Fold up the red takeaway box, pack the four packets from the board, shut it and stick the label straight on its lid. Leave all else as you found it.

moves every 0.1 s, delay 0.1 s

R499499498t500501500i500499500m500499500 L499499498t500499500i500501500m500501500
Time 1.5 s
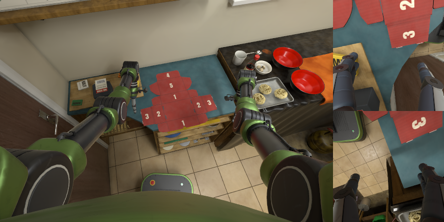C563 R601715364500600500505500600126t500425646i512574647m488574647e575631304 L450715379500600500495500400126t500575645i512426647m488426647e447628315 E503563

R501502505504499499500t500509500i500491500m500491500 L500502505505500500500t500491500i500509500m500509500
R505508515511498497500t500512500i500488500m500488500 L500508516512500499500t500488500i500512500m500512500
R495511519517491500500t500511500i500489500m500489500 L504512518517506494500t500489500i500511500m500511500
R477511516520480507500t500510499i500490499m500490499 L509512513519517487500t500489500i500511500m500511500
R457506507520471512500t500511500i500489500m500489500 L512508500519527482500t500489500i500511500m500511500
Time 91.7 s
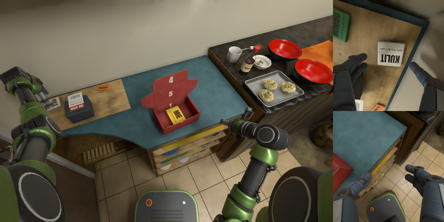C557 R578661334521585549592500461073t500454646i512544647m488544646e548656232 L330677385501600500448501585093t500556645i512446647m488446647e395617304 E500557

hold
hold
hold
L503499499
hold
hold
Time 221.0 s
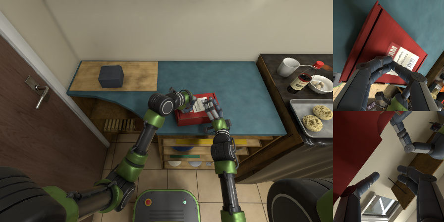C557 R553645358476471593437432463053t500464646i512535647m488534647e553651213 L528657359537588529573453549000t500507644i512497645m488497645e456653268 E500557

R528491502497500522500t500487500 L500501525
R533489503497500523500t500490499 L500511516500501500500
R537487503497500523500t500491499 L500514506
R538484503497499523500 Li500501500
R541479504498499521500t500498499 L499500499i500499501m500499501
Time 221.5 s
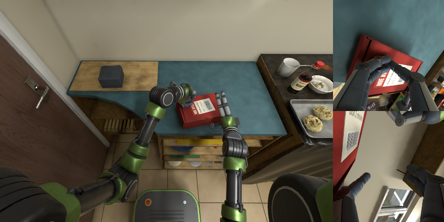C557 R565641360485470594460415466083t500447645i512547647m488548647e547652218 L528657366538588529573453549000t500507644i512497644m488498644e457652272 E500557

R544475506498499519500t500503500 L503492500
R548470507498500517500t500505500 L520489502
R548467506498500515500 L537491504i500499501
R535474503499500510500 L536501503t500498499
R520484500 L523511501i500501500
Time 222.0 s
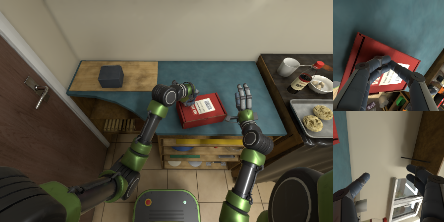C557 R583630362492470595483406469080t500450645i512547647m488548647e546655231 L535655367537588528574453549000t500507644i512496646m488497645e462650275 E500557

R507494499500500502500 L508514499t500498500
L501510498
L499500498m500499501
L503492499
L519489501
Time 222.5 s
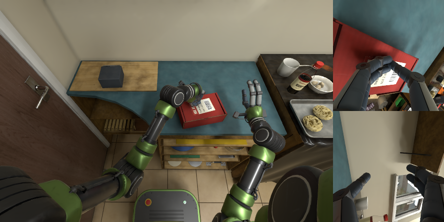C557 R587628362493470595486406469080t500451645i512547647m488548647e547656234 L539657368537588529573453549000t500507645i512499645m488499644e463650276 E500557

L535491503
L533501503
L521511501i500501500m500501500
L507514500t500498499
L501510499
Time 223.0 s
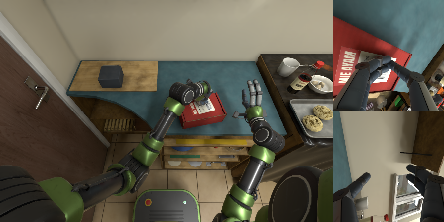C557 R587628362493470595486406469080t500451645i512547647m488548647e546656233 L548657369537588529574453549000t500506645i512497645m488497645e467647279 E500557

L499501499
L500492496
L502490482m500498501
L504491468
L503502468
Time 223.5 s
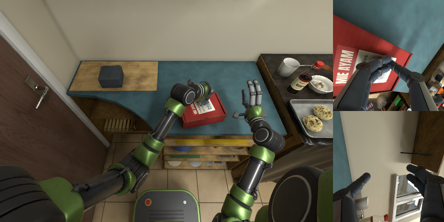C557 R587628362493470595486406469080t500451645i512547647m488548647e546656233 L549656366537588528574453549000t500506645i512497646m488497646e467648276 E500557

L501510478
L499514491
L499510498i500501500
L499500499
L497491499
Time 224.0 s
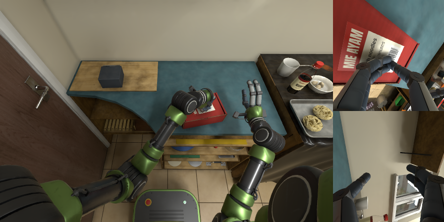C557 R587628362493470595486406469080t500451645i512547647m488548647e547656234 L550658360538588529573453549000t500507645i512499645m488499645e466650273 E500557

L481489497
L465491495
L464502494
L476511496
L490514498
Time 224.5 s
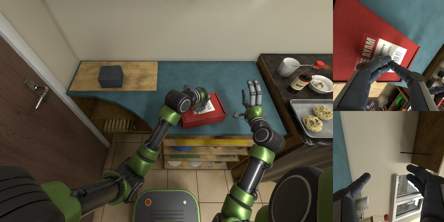C557 R587628362493470595486406469080t500451645i512547647m488548647e546656233 L541656359537588529574453549000t500506645i512497646m488497646e461652270 E500557

hold
L500500500t500497499
L500491500
L500489500t500497499
hold
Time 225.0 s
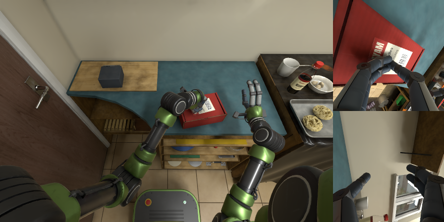C557 R587628363493470595486406469080t500451645i512547647m488548647e546656234 L539657359537588529574453549000t500506645i512498646m488498645e460652270 E500557

hold
hold
Li500501499
R499499499
hold
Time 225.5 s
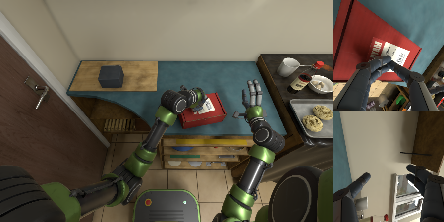C557 R587628362493470595486406469080t500451645i512547647m488548647e546656233 L539655359537588529574453549000t500506645i512497646m488497646e461652270 E500557

L500498499
L499488499
L497478499500499500500i500501500
L483472501502497498500t500508502i500491502m500491502
L467471502505494497500t500525502i500477502m500477502
L454473501507492496500t500536501i500464501m500464501
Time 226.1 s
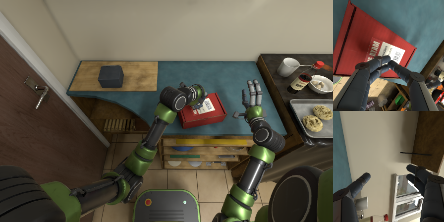C557 R587628362493470595486406469080t500451645i512547647m488548647e546656233 L536648359538587531572451550007t500514646i512490647m488489647e460652271 E500557

L449472499508491495500t500530500i500472500m500472500
L448472496508491495500t500519499i500479499m500479499
L451473494507492496500t500508499
L464481495505494497500t500502499i500494499
hold
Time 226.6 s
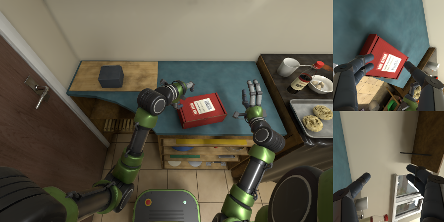C557 R587628362493470595486406469080t500451645i512547647m488548647e547656233 L517637359539581544563442552069t500544646i512458647m488458647e453655264 E500557

L492496498
hold
hold
hold
hold
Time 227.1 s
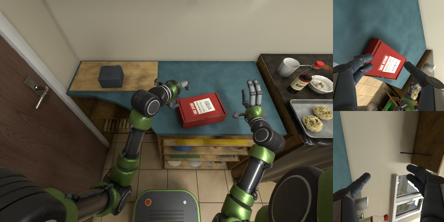C557 R587628362493470595486406469080t500451645i512547647m488548647e546656233 L515636358539581545562441552069t500544645i512457647m488457647e452655263 E500557

hold
hold
hold
hold
hold
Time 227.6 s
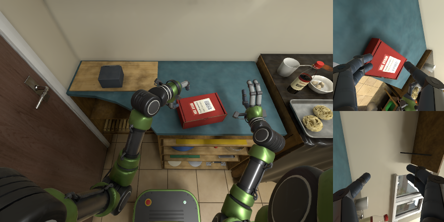C557 R587628362493470595486406469080t500451645i512547647m488548647e546656233 L515636358539581545562441552069t500544645i512457647m488457647e452655263 E500557

done
